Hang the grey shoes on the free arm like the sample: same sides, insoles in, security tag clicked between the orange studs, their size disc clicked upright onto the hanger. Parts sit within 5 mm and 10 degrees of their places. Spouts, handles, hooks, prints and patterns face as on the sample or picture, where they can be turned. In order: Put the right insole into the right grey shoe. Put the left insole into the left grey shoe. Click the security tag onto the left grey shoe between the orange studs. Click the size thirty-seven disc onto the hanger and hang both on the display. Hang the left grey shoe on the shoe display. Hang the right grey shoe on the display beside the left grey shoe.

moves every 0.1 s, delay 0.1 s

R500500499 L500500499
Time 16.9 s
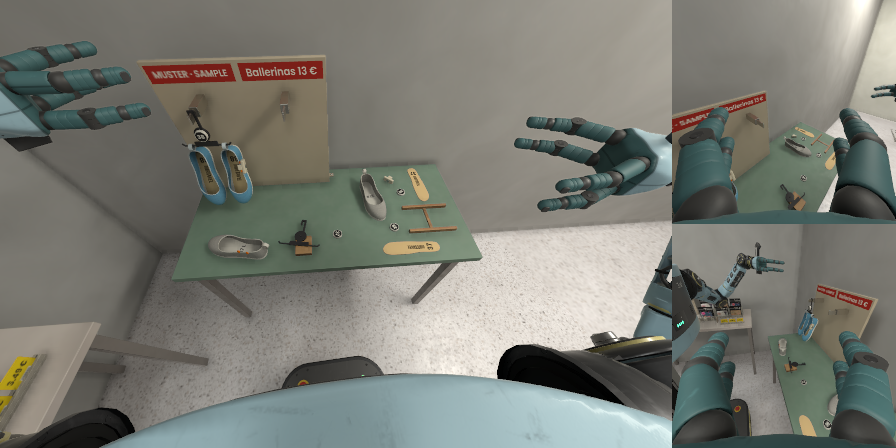C554 R575552316403514518518495598112t519434631i519566631m481566631r481434631e612595251 L429531329568507573573499432112t519566631i519434631m481434631r481566631e382582237

L500499499500500499500
L502498498498501495500
L504496498496501489500
L508493497492502480500e502505498
L510490497488504470500e503507497
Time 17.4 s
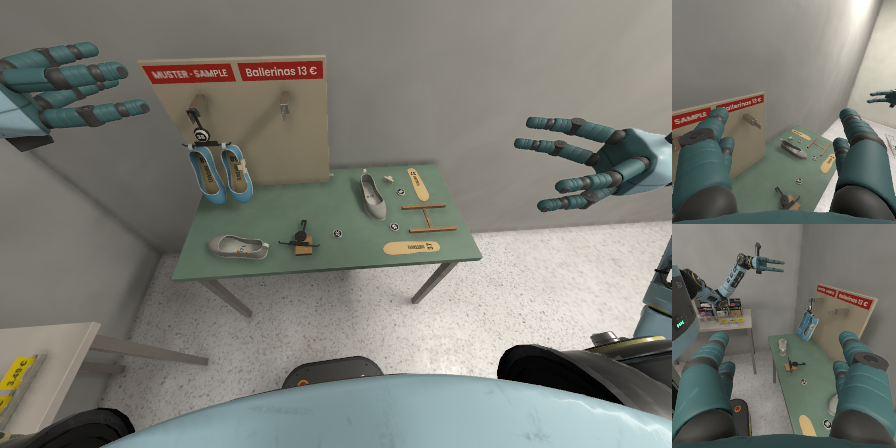C554 R575552316403514518518495598112t519434631i519566631m481566631r481434631e612595251 L430530329569504573573492432112t519566631i519434631m481434631r481566631e383583237

L511486496483506459500e505509496
L510483496478509449500e507513495
L507481496472511439500e509516494
L501480497467515431500e510518493
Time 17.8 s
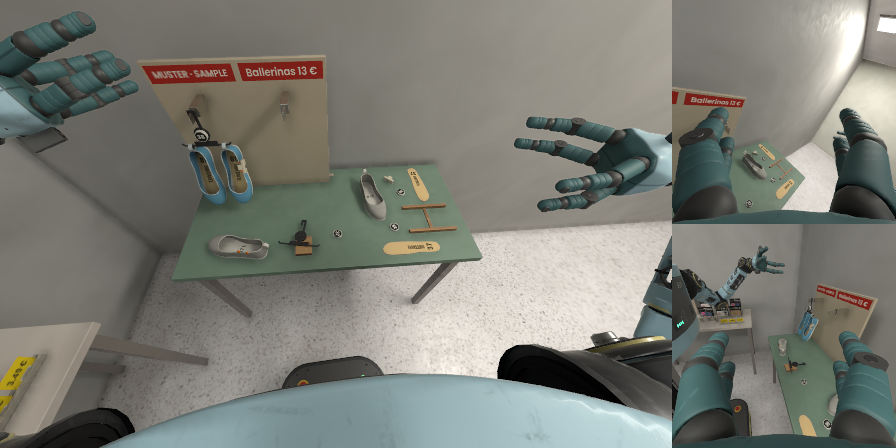C554 R575552316403514518518495598112t519434631i519566631m481566631r481434631e612595251 L433526328571486569555451433112t519566631i519434631m481434631r481566631e384585236

L493481498463519423500e512520491
L484484501460523416500e514521489
L474490504457527409500e515522487
L465499508456531403500
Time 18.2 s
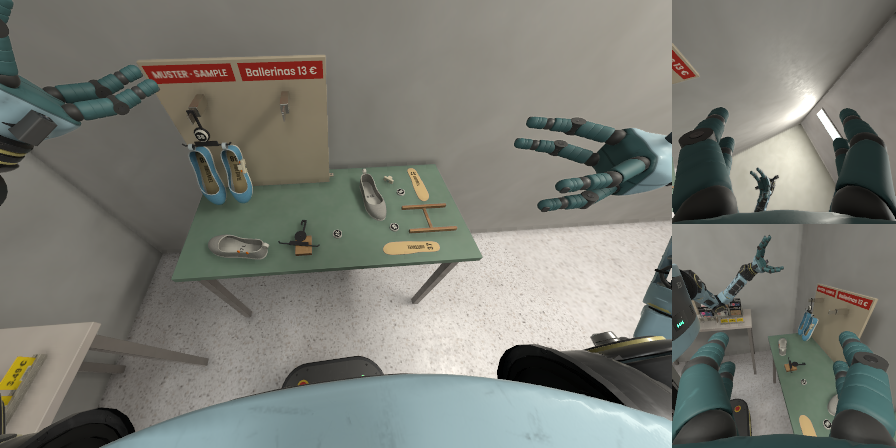C554 R575552316403514518518495598112t519434631i519566631m481566631r481434631e612595251 L431519328560457567482411459112t519566631i519434631m481434631r481566631e387590233

L456512512457534397500
L450527516459535392500
L447544518462535389500e521521481
L449561518466532387500e521520480
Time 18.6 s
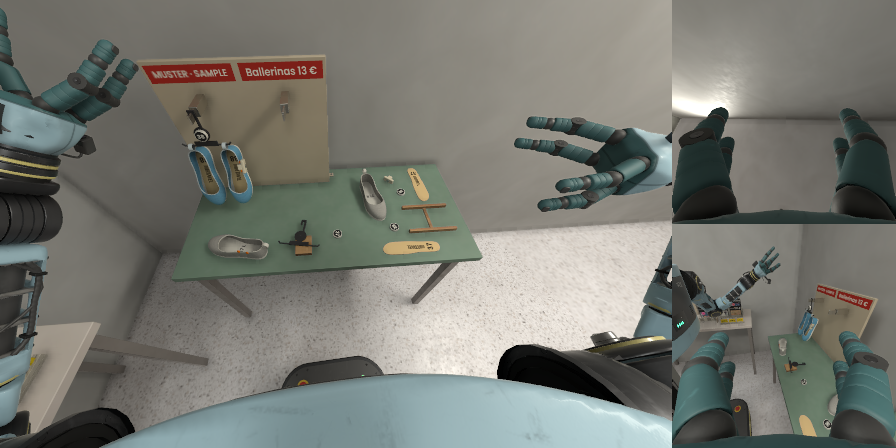C554 R575551316403514518518495598112t519434631i519566631m481566631r481434631e612595252 L417522332525440576404477513112t519566631i519434631m481434631r481566631e392597228

L453576515470528386500e521517478
L461589510474521386500e521515478
L471599504476514389500e520513477
L481605497479506393500e520512478
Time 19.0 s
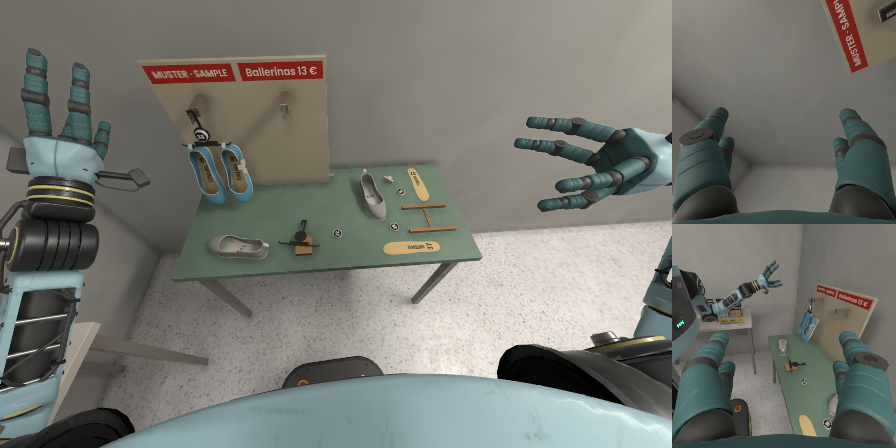C554 R575552316403514518518495598112t519434631i519566631m481566631r481434631e612595252 L401546338486463592455585527112t519566631i519434631m481434631r481566631e399603222

L486606489481498398500e522512480
L481609479483486402500e528515482
L476610468482474408500e535517485
L477607458481467416500e540518488
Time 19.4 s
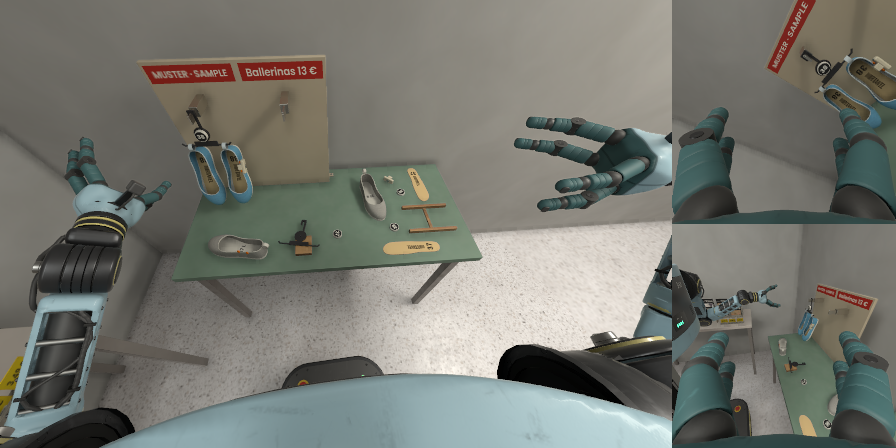C554 R575552316403514518518495598112t519434631i519566631m481566631r481434631e612595252 L395580335467510594558581511112t519566631i519434631m481434631r481566631e406607215

L486598453481466427500e540517491
L497583454483468439500e536514493
L504566459485473452500e529511496
L507547468488479465500e522507498
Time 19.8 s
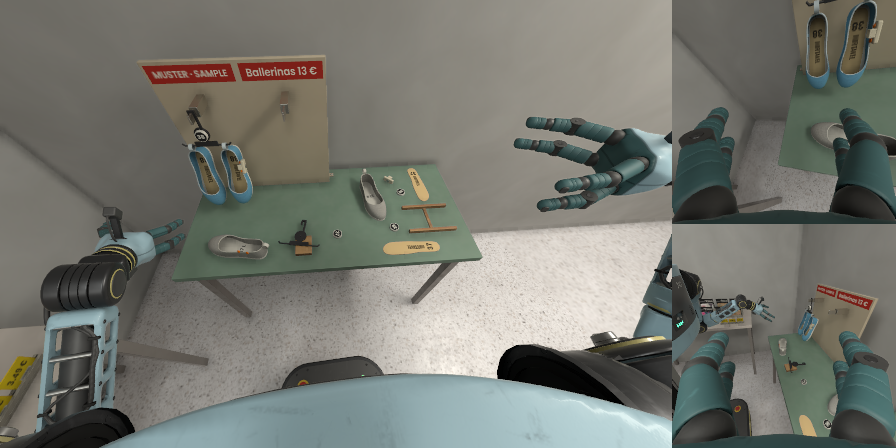C554 R575552316403514518518495598112t519434631i519566631m481566631r481434631e612595252 L391611321464556575593521529112t519566631i519434631m481434631r481566631e418612211

L506530478491486478500e514504500
L503515488495492488500e507502501
hold
L500502498
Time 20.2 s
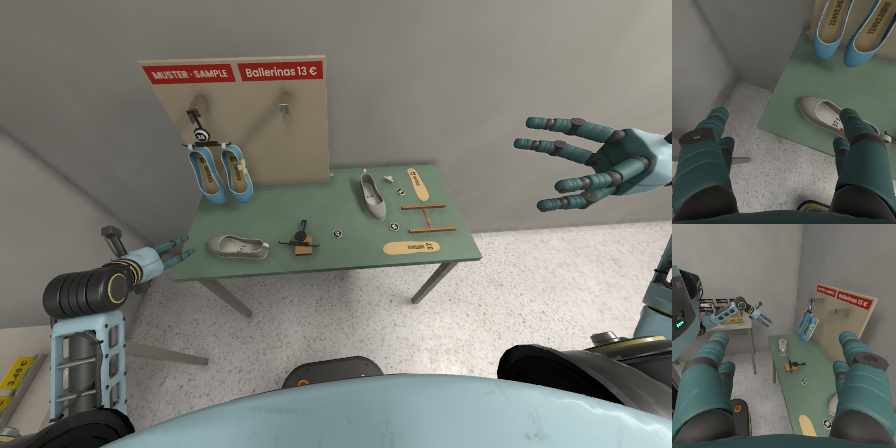C554 R575552316403514518518495598112t519434631i519566631m481566631r481434631e612595252 L393622314469570564590500543112t519566631i519434631m481434631r481566631e424614210

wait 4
L499499499
hold
L499499498
hold
hold
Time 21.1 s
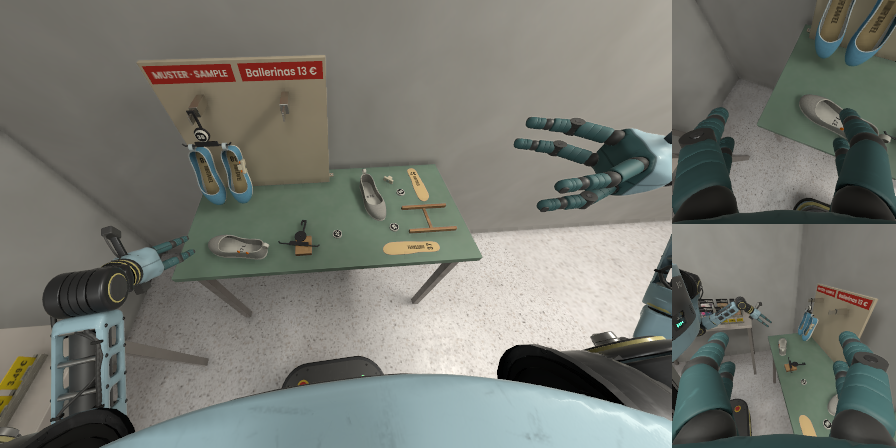C554 R575552316403514518518495598112t519434631i519566631m481566631r481434631e612595252 L393622313470571564590500543112t519566631i519434631m481434631r481566631e424614210

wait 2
R498497500499500501500
R495494502495501505500
R491488507489503510500
R486482512482505517500e501499497
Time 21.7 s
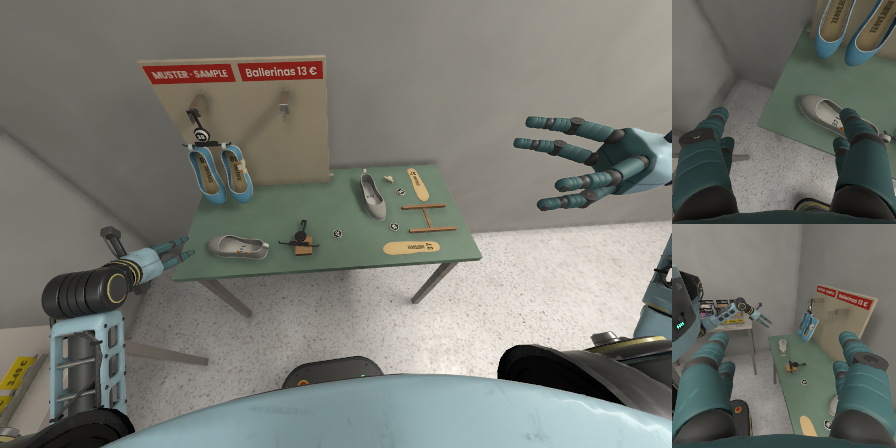C554 R575551316402513518518497598112t519434631i519566631m481566631r481434631e612595252 L393622313470571564590500543112t519566631i519434631m481434631r481566631e424614210

R482475518473506524500e502498496
R480470523465506532500e502498495
R480466529456505539500e502499495
R483466535447503547500e502499494
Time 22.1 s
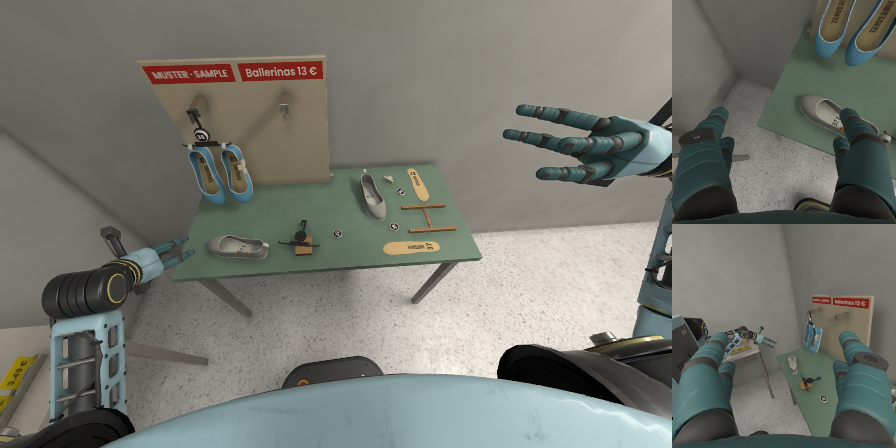C554 R570544321403497522521525594112t519434631i519566631m481566631r481434631e612594251 L393622313470571564590500543112t519566631i519434631m481434631r481566631e424614210

R487468542438500554500e502499493
R494476549431498561500
R501488555425495568500
R508505560421493575500
